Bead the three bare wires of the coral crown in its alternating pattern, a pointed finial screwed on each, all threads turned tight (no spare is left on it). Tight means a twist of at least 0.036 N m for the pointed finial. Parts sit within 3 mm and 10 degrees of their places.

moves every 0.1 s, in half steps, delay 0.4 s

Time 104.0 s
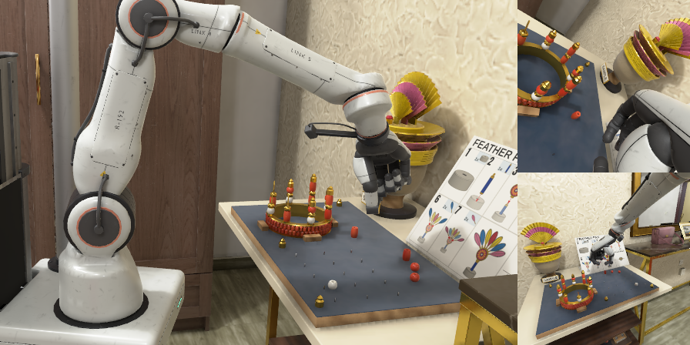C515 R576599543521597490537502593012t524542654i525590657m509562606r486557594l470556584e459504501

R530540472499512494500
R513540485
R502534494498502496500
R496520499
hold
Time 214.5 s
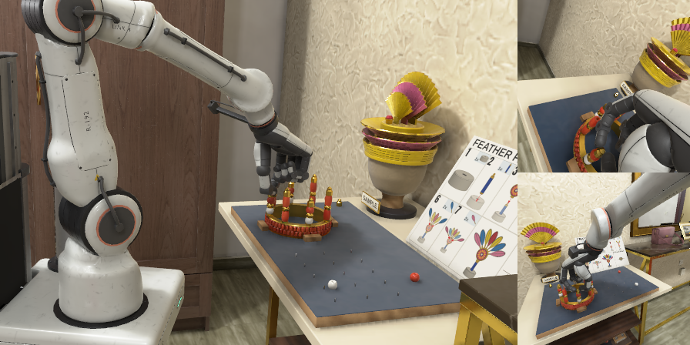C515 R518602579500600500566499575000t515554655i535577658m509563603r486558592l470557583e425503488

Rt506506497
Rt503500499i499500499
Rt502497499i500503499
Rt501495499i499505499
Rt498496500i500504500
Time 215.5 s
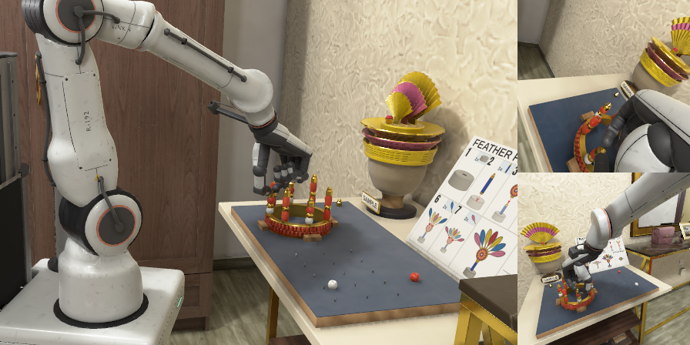C515 R518602579500600500566500575005t524547655i526583656m509563603r486558592l470557583e425503488

Rt504507499i496493498
Rt506507499i495493498
Rt505504499i496495498
Rt506503499
Rt506503498i496496497
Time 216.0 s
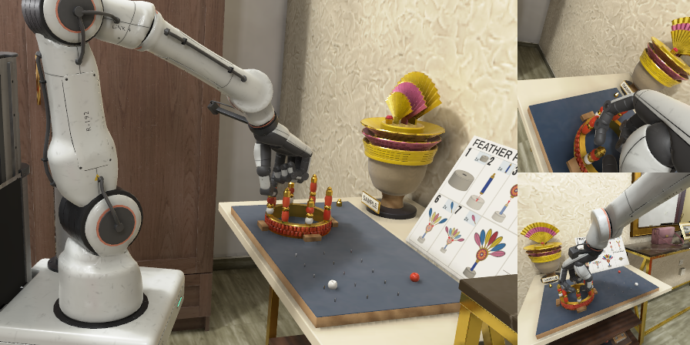C515 R518602579500600500566500575000t512554655i537576657m509563603r486558592l470557583e425503488

Rt507503498i496496497
Rt507504497i495496496
Rt508504497i495496497
Rt508505497i495495497
Rt507505497i497495497
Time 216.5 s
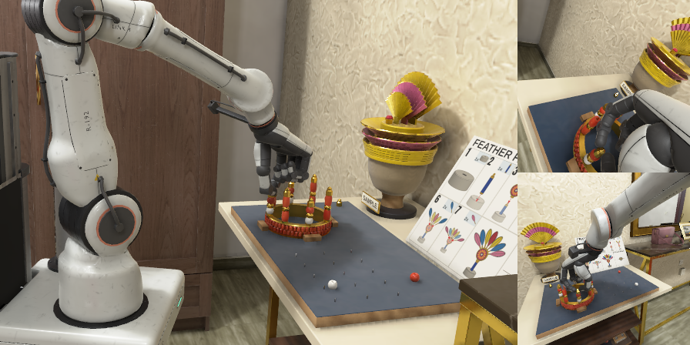C515 R518602579500600500566499575000t515554656i535577658m509563603r486558592l470557583e425503488

R498500499
Rt502499499i499502499
Rt501496499i499505499
Rt501495500
Rt496496500i503503500
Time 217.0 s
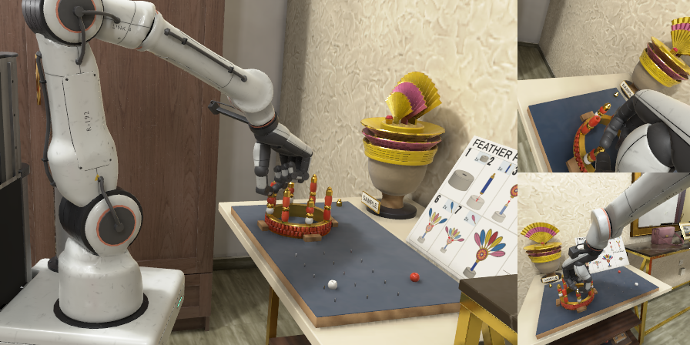C515 R518602579500600500566500575000t523551656i526579657m509563603r486558592l470557583e426503488

Rt490501500i508499501
Rt487505500i511496501
Rt490506500i510494500
Rt496506500i504494499
Rt502507499i498493498
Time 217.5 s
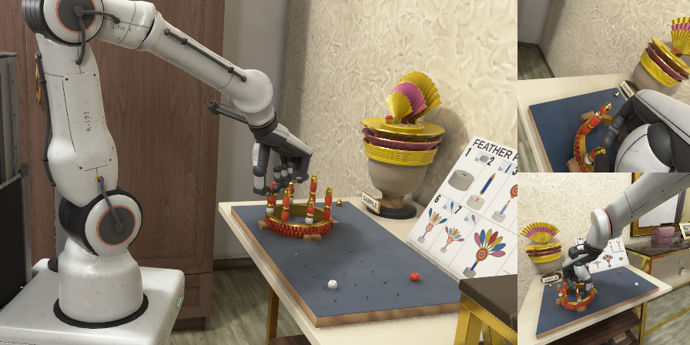C515 R518602579500600500566500575006t523546655i527584656m509563603r486558592l470557583e426503488

Rt506507499i495493498
Rt506505499
hold
Rt506503498i496496497
Rt507503498i495496497
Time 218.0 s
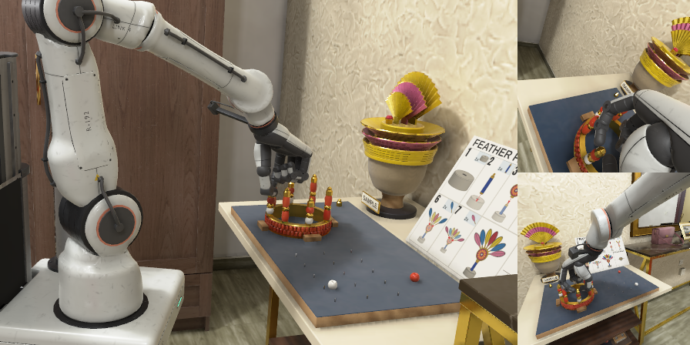C515 R518602579500600500566500575000t512554655i537576656m509563603r486558592l470557583e426503488

Rt508503497i495497497
Rt508504497i495496497
Rt508505497i495496497
Rt507505497
Rt506506497
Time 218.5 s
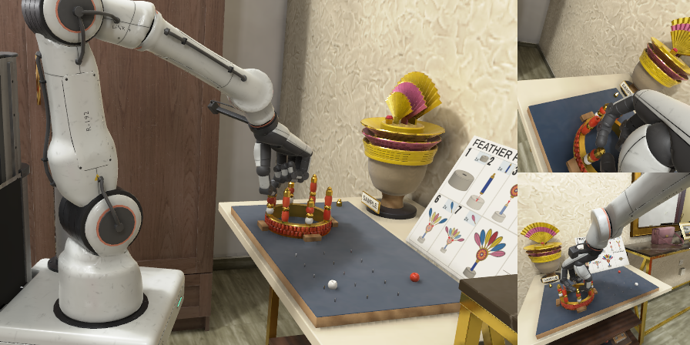C515 R518602579500600500566499575000t516552656i533578658m509563603r486558592l470557583e426503488

Rt503500499i499501500
Rt502497499i499504500
Rt501495499i499505500
Rt498496500i501504500
Rt492499500i506501500
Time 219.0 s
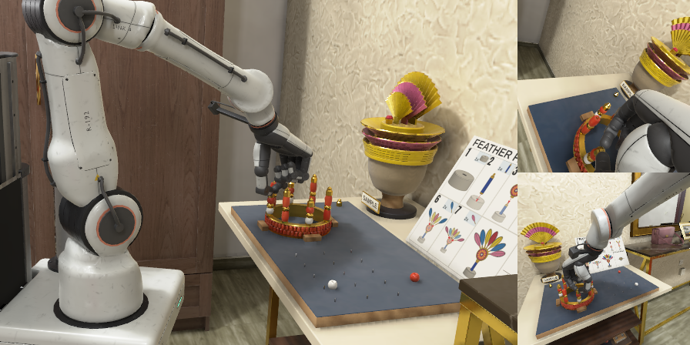C515 R518602579500600500566500575000t524551656i526579657m509563603r486558592l470557583e426503488

Rt488503500i511497500
Rt488506500i511494500
Rt493506500i506494499
Rt500507500i500494499
Rt505507499i496493498
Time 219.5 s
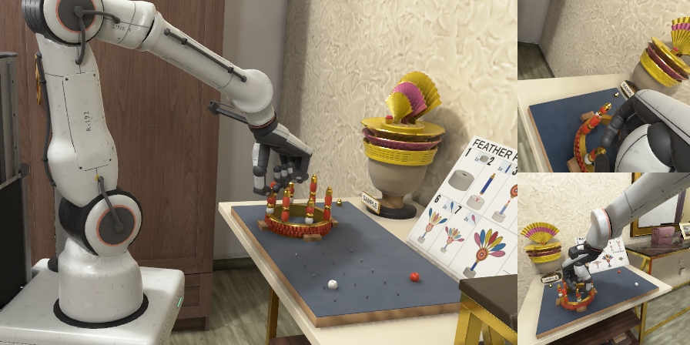C515 R518602579500600500566500575005t520547655i530584657m509563603r486558592l470557583e426503488

Rt506507498i495493498
Rt505504499i496496498
Rt506503498
Rt507503498i496496497
Rt507503497i495496497
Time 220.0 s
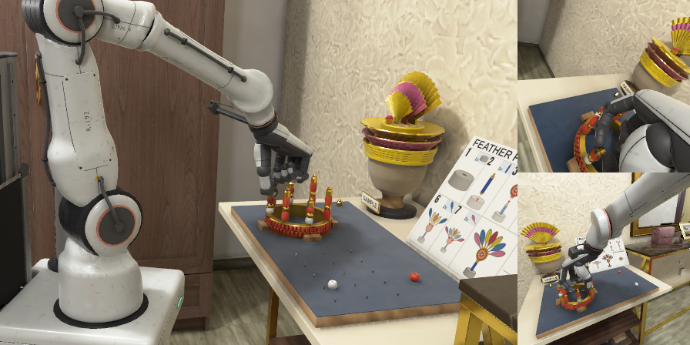C515 R518602579500600500566500575000t513555655i537575657m509563603r486558592l470557583e426503488

Rt508504497i495496497
Rt508505497i495496497
Rt507505497i496495497
Rt506506497i498495497
hold
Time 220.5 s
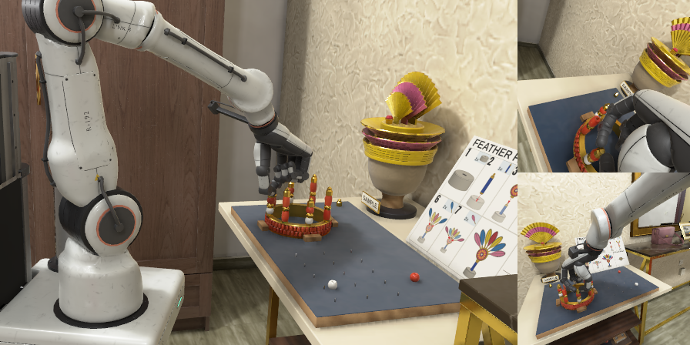C515 R518602579500600500566500575000t518552656i532578658m509563603r486558592l470557583e426503488

Rt502498499i499503499
Rt502495499i499505499
Rt500495499
Rt495497500i504503501
Rt489502500i509499500
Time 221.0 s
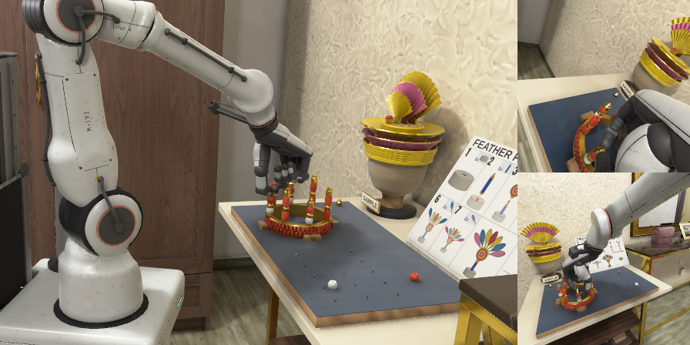C515 R518602579500600500566500575000t524551656i526579657m509563603r486558592l470557583e426503488

Rt487506500i512495500
Rt491507500i509494500
Rt497506500i502494500
Rt503507499i497494498
Rt506507499i495493498
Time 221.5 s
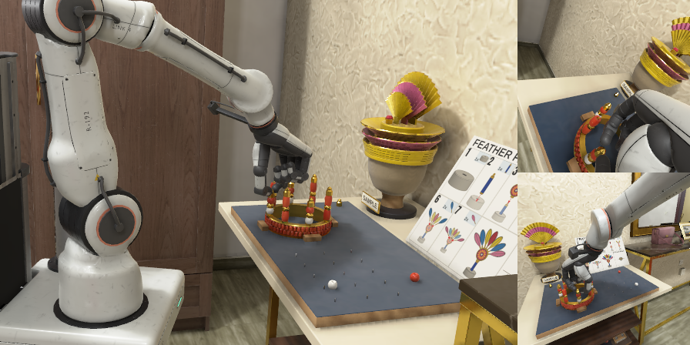C515 R518602579500600500566500575005t520547655i530584657m509563603r486558592l470557583e426503488

Rt506504499
Ri496496498
Rt506503498i496496497
Rt507503498i496496497
Rt507504497i495496496
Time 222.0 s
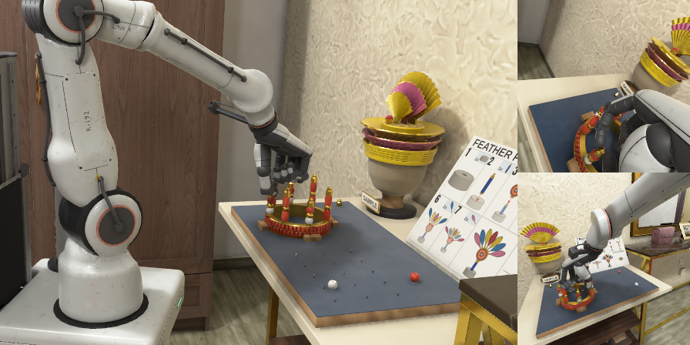C515 R518602579500600500566500575000t513555655i536576657m509563603r486558592l470557583e426503488

Rt508504497i495496497
Rt508505497i495496497
Rt507505497
R498500499
Rt502499499i499501500
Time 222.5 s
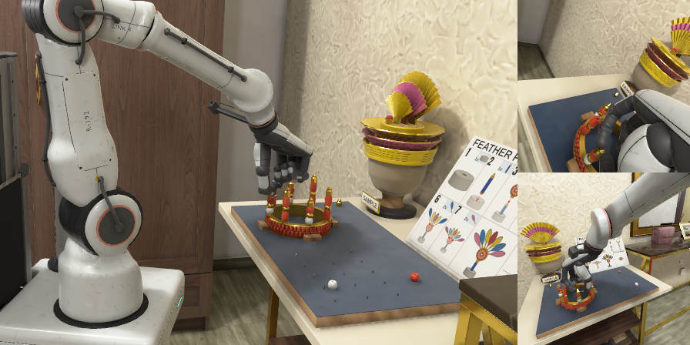C515 R518602579500600500566500575000t518552656i531579658m509563603r486558592l470557583e426503488

Rt502496499i499504499
Rt501495499i499505499
Rt497496500i502504500
Rt491500500i507501500
Rt488504500i511497500
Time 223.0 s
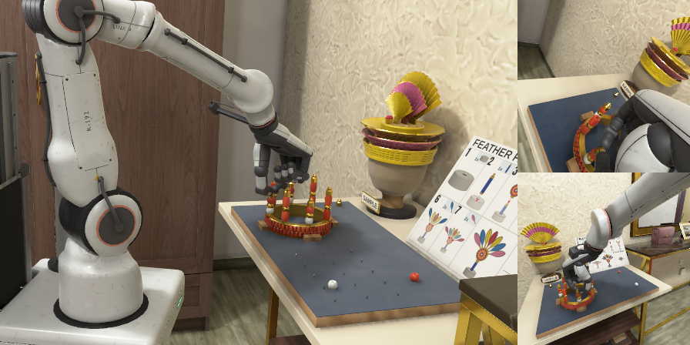C515 R518602579500600500566500575000t524550655i526579657m509563603r486558592l470557583e426503488

Rt489506500i511494500
Rt495507500i505494500
Rt501507499i499493499
Rt505507499i495493498
Rt506505499i495494498
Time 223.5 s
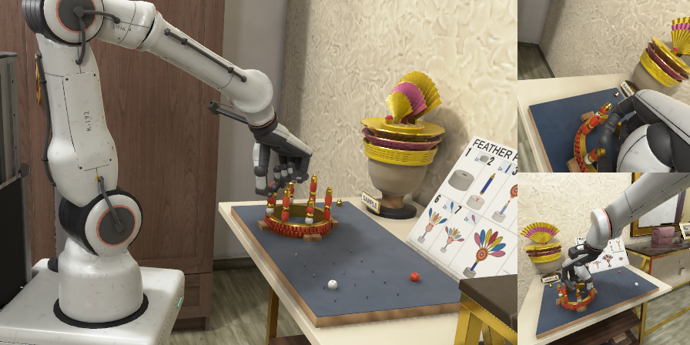C515 R518602579500600500566500575002t515549655i535582657m509563603r486558592l470557583e426503488

Ri496496498
Rt506504498
Rt506504498i496496497
Rt507503498i495496497
Rt508504497
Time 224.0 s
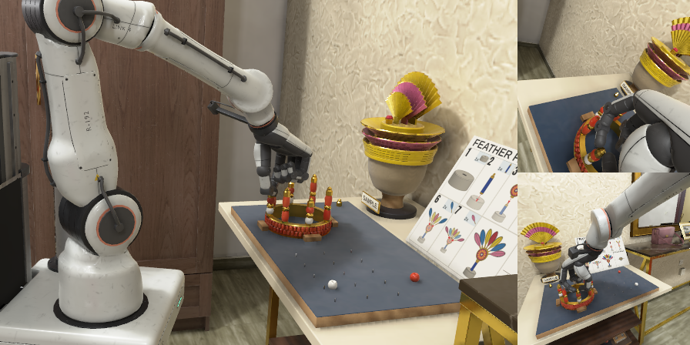C515 R518602579500600500566499575000t514555655i536576657m509563603r486558592l470557583e426503488

Rt508504497i495496497
Rt508505497
hold
Rt503500499i499501499
Rt502498499i499503499
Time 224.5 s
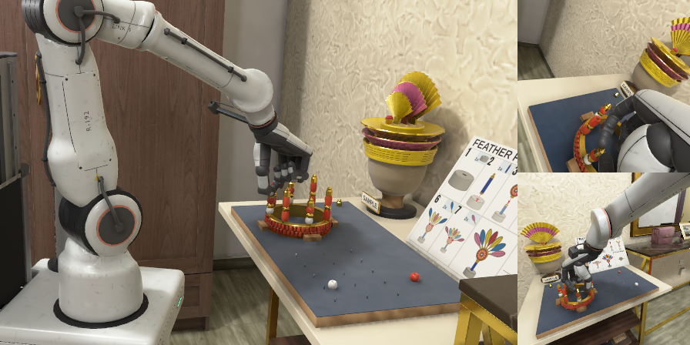C515 R518602579500600500566499575000t519551656i530579658m509563603r486558592l470557583e426503488

Rt502495499i499505499
Rt499496500i500504500
Rt494498500i505502500
Rt489503500i510498500
Rt487506500i511495500
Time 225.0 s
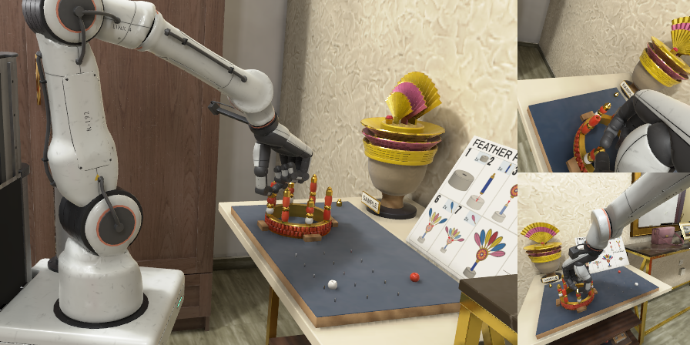C515 R518602579500600500566500575001t525550655i526581656m509563603r486558592l470557583e426503488

Rt492506500i507494500
Rt498506500i501494500
R500500497t504507499i496493499
Rt506507499i495493498
Rt505504499i496495498
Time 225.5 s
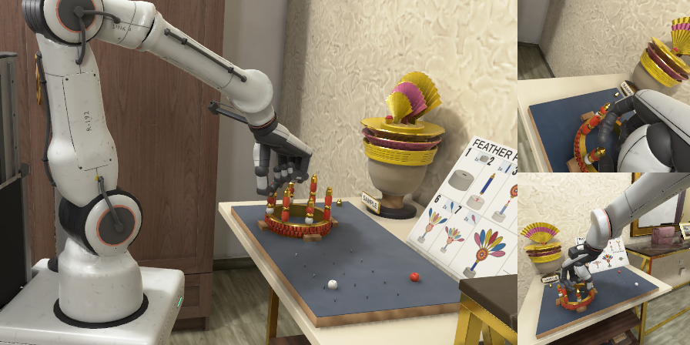C515 R518602579500600500566500575001t515549655i536581657m509563603r486558592l470557583e426503488

Rt506503498i497496497
Rt506503498i496496497
Rt507503498i496496497
Rt507504498i495496497
Rt507504497i495496496
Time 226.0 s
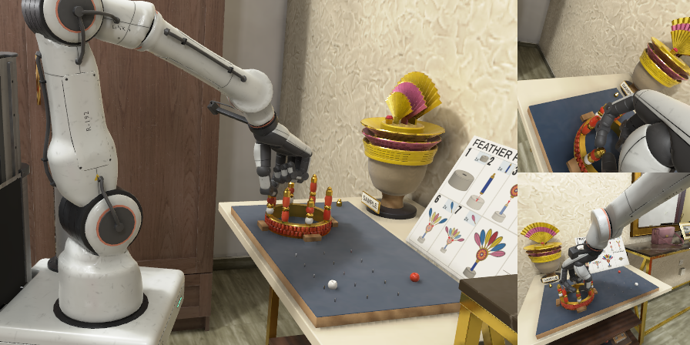C515 R518602579500600500566499575000t514555656i535576658m509563603r486558592l470557583e425503488

Rt508505497i496496497
Rt507505497i497495497
hold
Rt502498499i499501499
Rt502495499i500504499
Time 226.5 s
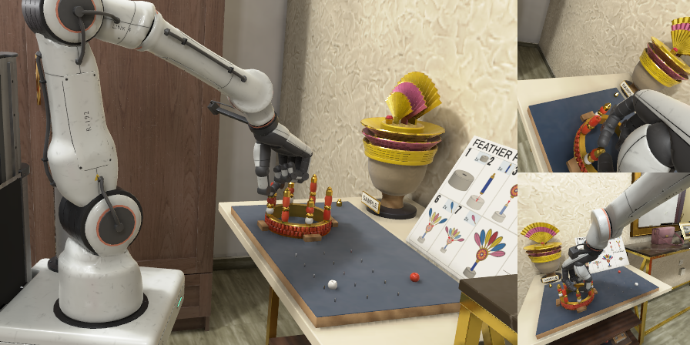C515 R518602579500600500566500575000t520552656i530579658m509563603r486558592l470557583e426503488

Rt501495500i500505500
Rt496497500i503504500
Rt490501500i508500500
Rt487505500i511496500
Rt489506500i509494500
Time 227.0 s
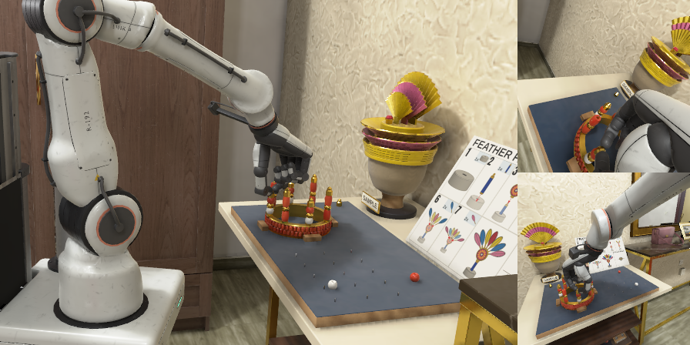C515 R518602579500600500566500575003t526548655i526581656m509563603r486558592l470557583e426503488

Rt496506500i504494500
Rt502507499i498493499
Rt506507499i495493498
Rt506505499
Ri496495498
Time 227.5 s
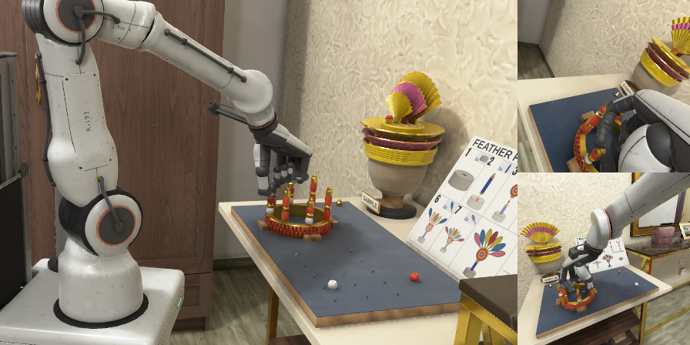C515 R518602579500600500566500575000t511552655i538579657m509563603r486558592l470557583e426503488

Rt506503498i496495497
Rt507503498i496496497
Rt507503497i495496496
Rt508504497i495496496
Rt508504497i495496497
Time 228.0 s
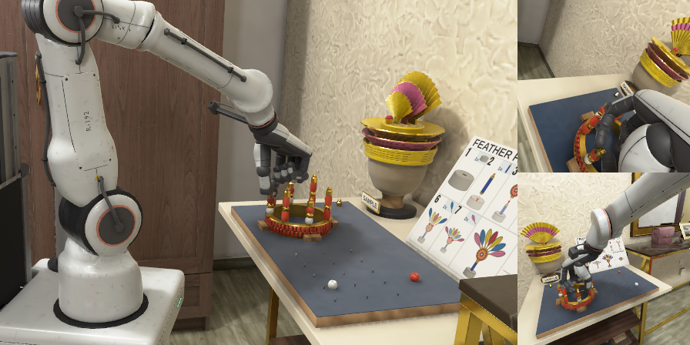C515 R518602579500600500566499575000t514555655i536577658m509563603r486558592l470557583e425503488

Rt508505497
Rt507505497
Rt504500499i499500499
Rt503497499i499503499
Rt502495500i499505500
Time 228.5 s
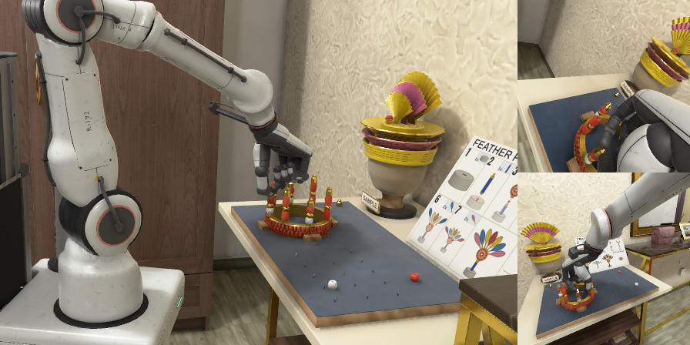C515 R518602579500600500566500575000t520551655i528579657m509563603r486558592l470557583e426503488

Rt498496500i501504500
Rt492499500i506501500
Rt488503500i510497500
Rt488506500i511494500
Rt493506500i506494500
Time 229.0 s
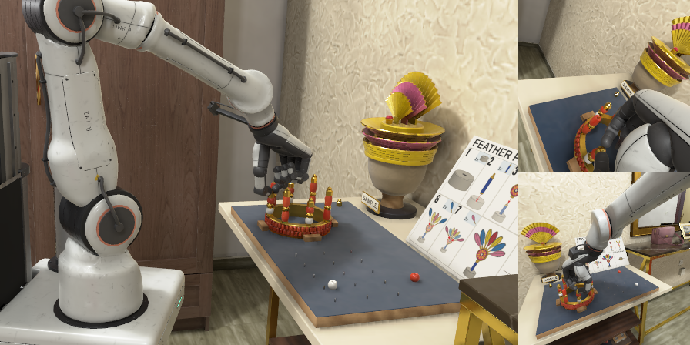C515 R518602579500600500566500575003t526548655i526582656m509563603r486558592l470557583e426503488

Rt500507499i500494499
Rt505507499i496493498
Rt506507499i495493498
Rt505503499i496495498
Rt506503499
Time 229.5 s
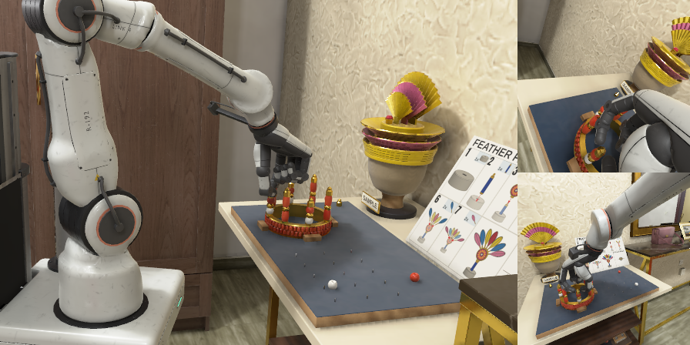C515 R518602579500600500566500575000t511552655i538578657m509563603r486558592l470557583e426503488

Rt507502498i496496497
Rt508502498i495497497
Rt509502498i495497497
Rt510502498i495496497
Rt510503498i496496497
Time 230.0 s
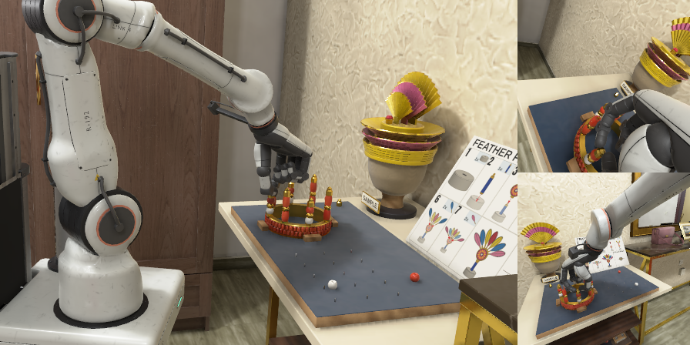C515 R518602579500600500566499575000t514555655i535576658m509563603r486558592l470557583e426503488

Rt510504498
hold
Rt506502499i500498499
Rt505497500i499503500
Rt505494500i499507500
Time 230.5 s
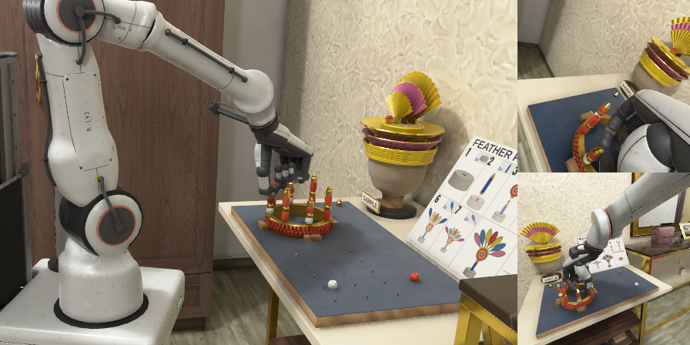C515 R519602579500600500566500575000t519552655i527578657m509563603r486558592l470557583e426503488

hold
Rt500496500
hold
Rt499499500i501500500
Rt500501500i500501500
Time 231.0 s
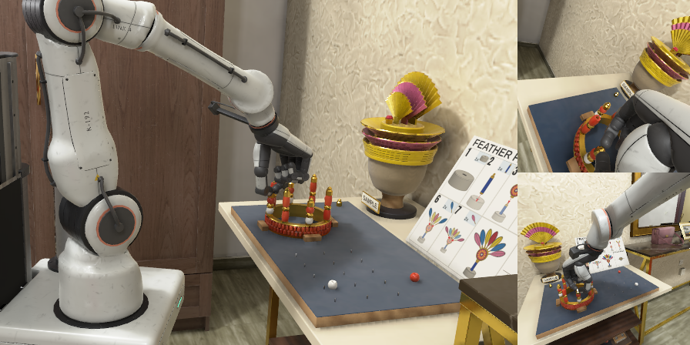C515 R518602579500600500566500575003t525548655i526582656m509563603r486558592l470557583e426503488

Rt500501500m500500501
Rt500502500i499502500m499500502r500499502l500499501
hold
Rm500499502l500499501
R500498500l501499501
Rt499505500i500495500
hold
Ri501495500
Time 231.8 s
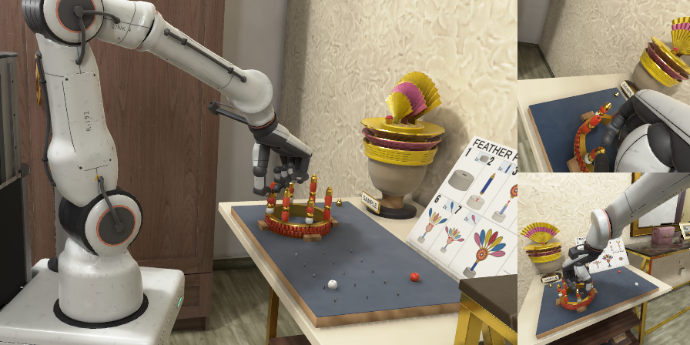C515 R518602579500600500566500575005t525547655i525586657m509562605r486557594l469556584e426503488

Rt500499500i501495500
Ri500495500
Ri500495500
R498500499499500502500t500502499i500498499
Rt501505498i501497497m500500498r500500498l500501498
R500500497t501506498i501495497m500500496r500500496l500501497
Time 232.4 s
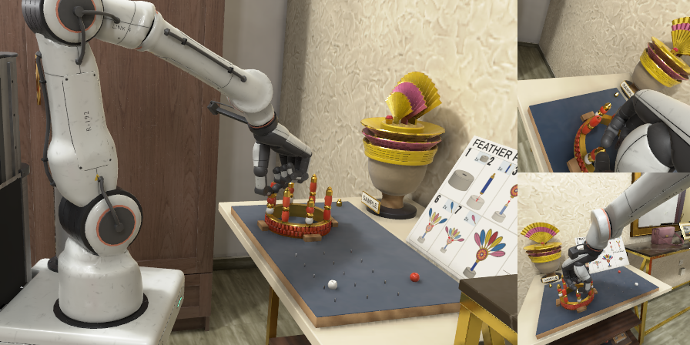C515 R518602579500600500566499575000t524550655i526580657m509562605r486557594l470555584e426503488

Rt501506498i501494497m500499495r500500496l500500496
Rt501507498i501493497m500500495r500500496l500501496
Rt501507497m500500496r500501496
Rt501508497i501492496m500500496r499501496l501501497
R500500497501508498500t501507497i501493496m500500496r499501496l501501497
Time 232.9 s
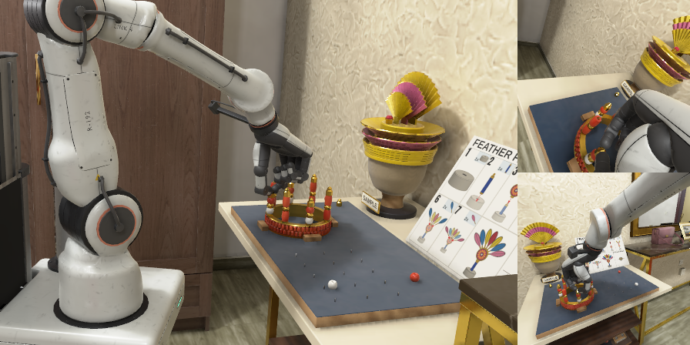C515 R518602579500600500566500575000t524550655i526579657m509562602r486557591l470556582e426503488

R500500497501520498500i501493497m500500496r500501496l501501497
R500500497500530500500t501508497i501492496m500500496r500501496l500501497
R500500497500532500500t501507497i501493496m500501496r500501496l500501497
R498502496500532500500t502508497i502492496
R498502496500534500500t503510496i502491495m500501497r499502498l500501498
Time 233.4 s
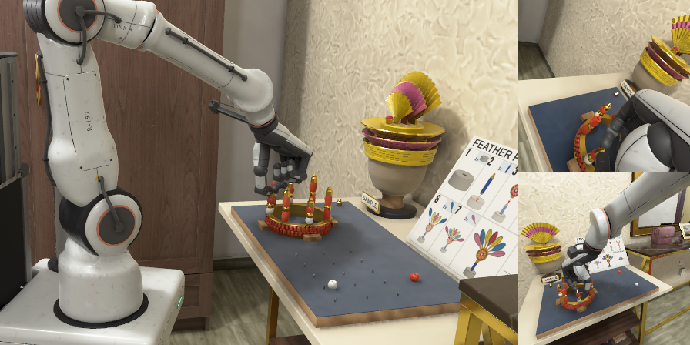C515 R518602579500600500569500572000t524550655i526579657m509561595r486558585l470558577e425503487

R500502497498534499500t503511495i502489494m500502498
R498502499498534499500t504512495i502488494r499502499
R498502499499532502500t504513494i502487493
R498502499499532502500t505513494r500501499
R498500499500534500500
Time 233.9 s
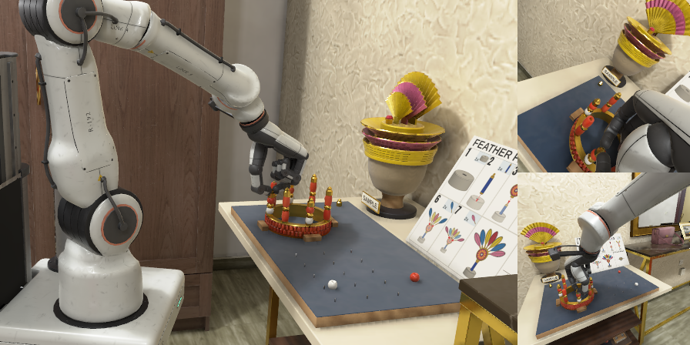C515 R518602579500600501588500548000t522550655i526579657m510563590r486560580l469559573e426503485

R498500499498534499500
R498500499497532500500
R498502499499532502500
R498502499499526502500
R498500499499514502500
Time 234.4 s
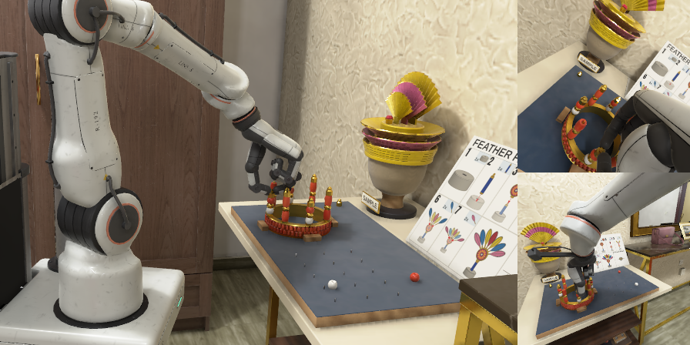C515 R518602578500600501598500519000t521550655i526578657m510564589r486561579l469560572e430502488

hold
hold
hold
Rt507513494i502489494
hold
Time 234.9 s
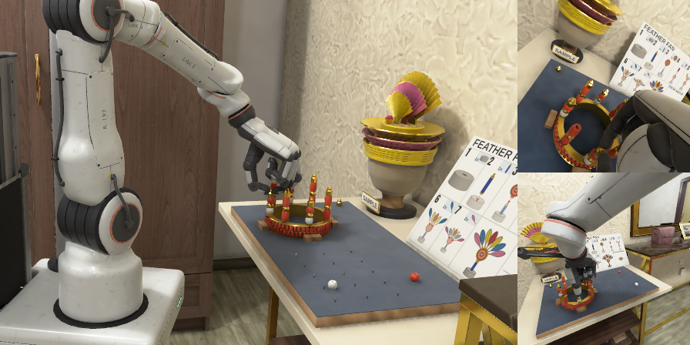C515 R517602578500600500600500498000t521550655i526578657m510564589r486561579l469560572e433502491

hold
Rt504508497i501494497
Rt500501500i500499500
Rt500499500i500501500
R500502500t500498500i500502500
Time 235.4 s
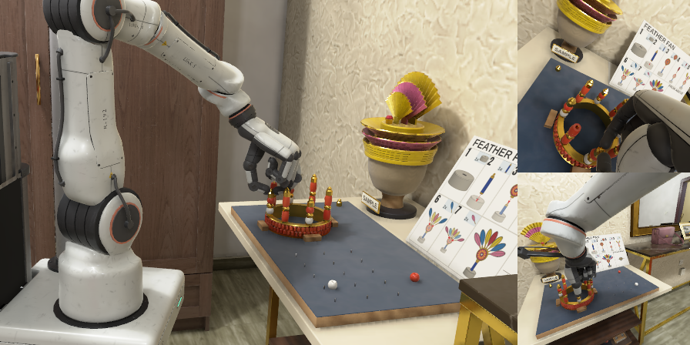C515 R517602578499600500600501498000t521550655i526578657m510564589r486561579l469560572e433502491

Rt500497500i500503500
Rt500496500i499503500
Rt501496500i499507500m500499505r500499502l500499502
Rt502499500m500499508r500497509l501497507
Rt503501500i500503500m499499508r500499507l501498505
Rm499500508r500499504l502497505
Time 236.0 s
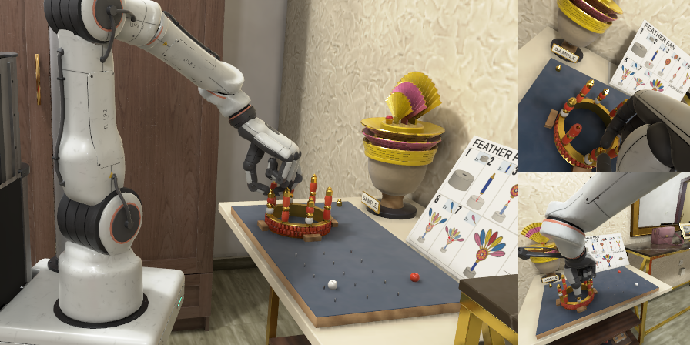C515 R517602578499600500600501498003t521548655i526581657m510564589r486561579l469560572e433502492

Rm500500503r500499504l501498504
Rm500500503r500499505l501498504
Rm500500503r500499506
Rr500500507l500500502
Rm500500503r500500507l500501502
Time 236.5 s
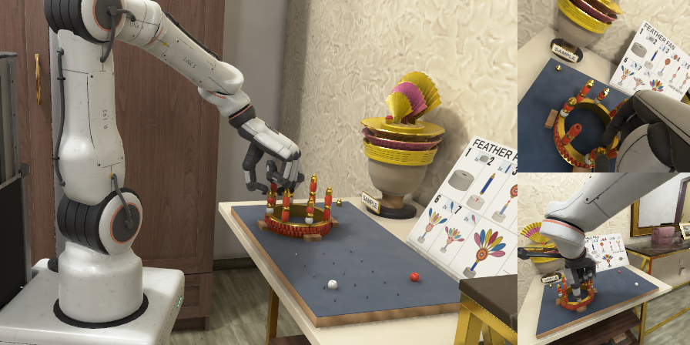C515 R517602578499600500600501498006t524547655i525586657m509563599r486559587l469556578e433502492

R500492497r500500505
R500480497m500499502
R507468507500502500500r500500499
R522464524500508500500r500500497
R539466545500516500500t500496499i499504499
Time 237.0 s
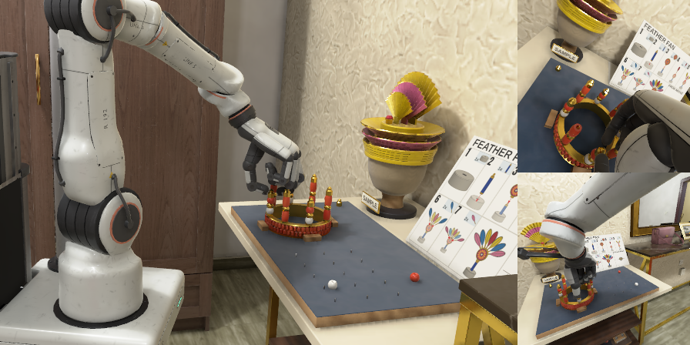C515 R517602578499600500600501498006t524547655i525586657m509562604r486557597l470555584e433502491

R556474565500522500500r500500497
R567482578500524500500t500496500
R572484582500526500500
R570482580500526500500
R567480581501526498500
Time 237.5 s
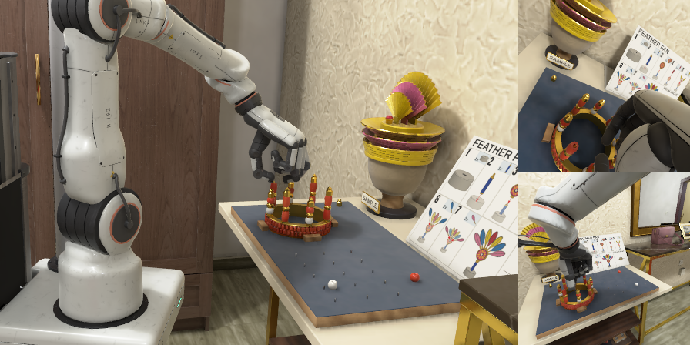C515 R522595583499600500600501491007t524546655i525587657m509562605r486557596l470555584e436501497

R570488578500526497500
R572506574501524498500
R569534562501518498500
R563562543502510497500
R554578527
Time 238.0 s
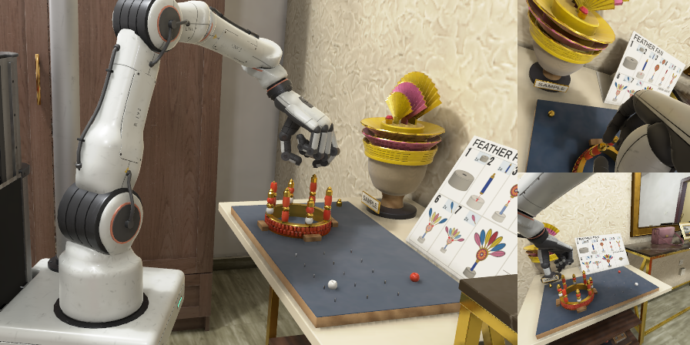C515 R541590605498600500595501467012t524543655i525590656m509562605r486557594l470555584e454507525

R544580517
R533568509
R522548504
R512526501
R503508500
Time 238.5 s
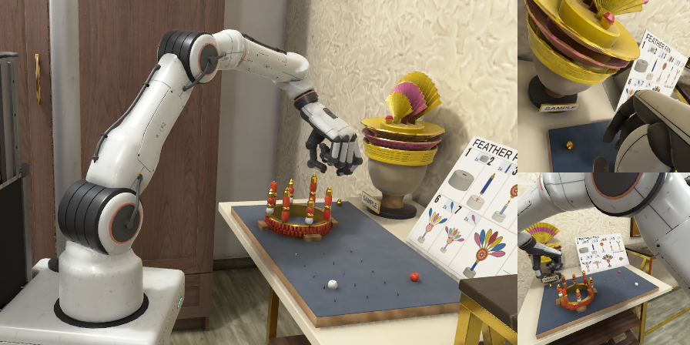C515 R558602620499600499589501454012t524543655i525590656m509562605r486557594l470555584e469524546

hold
R498496499
hold
R500502503
R503510510
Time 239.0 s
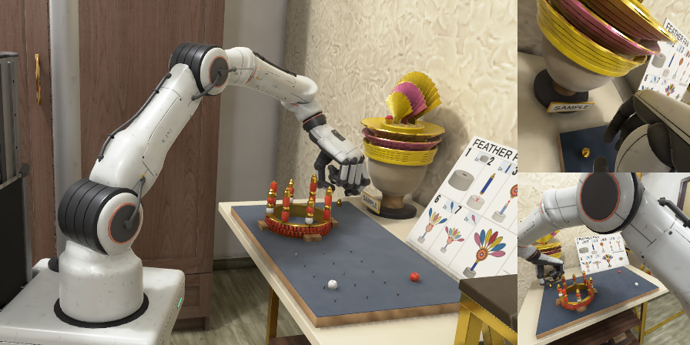C515 R564614622499600500589501454012t524543655i525590656m509562605r486557594l470555584e474529550

R505520514500498500500
R503524512
R503522510
R500520503501500498500
R498516499
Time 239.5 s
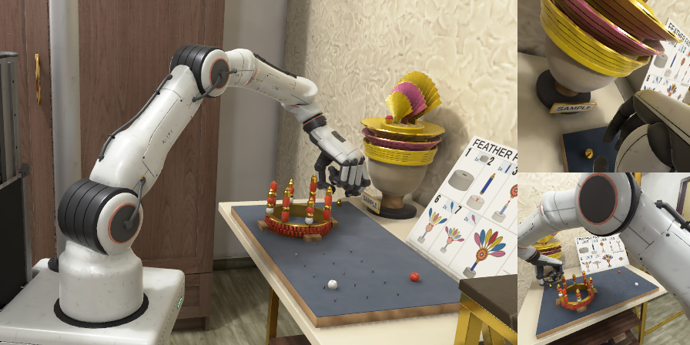C515 R565615624500600500589501455012t524543655i525590656m509562605r486557594l470555584e474530551

hold
hold
hold
Rt500507500i500495500
hold
